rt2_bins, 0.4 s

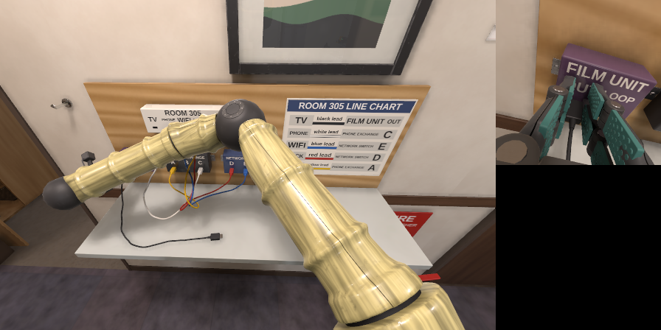R 770 364 144, 93 -17 -33, -19 -98 0, 20. Head -7 36. Camera 137 -11 574, 80 -10 -59, -13 -99 0

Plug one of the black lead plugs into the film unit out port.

0 128 128 128 129 129 129 177 128 128
